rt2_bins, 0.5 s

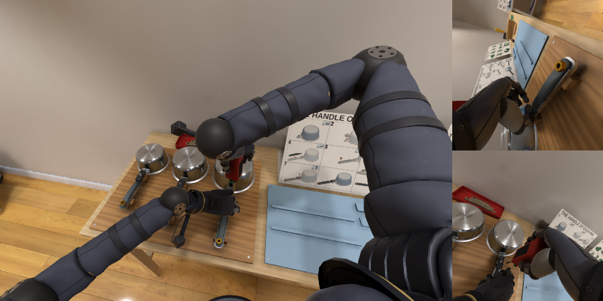R 441 -181 1014, 0 0 -100, 66 -75 0, 36, tips 16 28 124, 22 78 125, 4 79 125, -12 78 121, -28 84 110. L 414 -156 841, 44 -36 -82, 56 83 -6, 0, tips 18 -37 107, 19 -56 108, 6 -43 74, -10 -40 66, -21 -39 60. Base. Head -23 46. Camera 125 -32 1434, 64 -27 -72, -39 -92 0

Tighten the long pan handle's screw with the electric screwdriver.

0 133 129 128 128 128 128 199 128 128 128 128 128 128 128 128 128 128 128 128 128 128 128 128 128 128 128 128 128 255 128 128 128 128 128 128 128 128 128 128 128 128 128 128 128 128 128 128 128 128
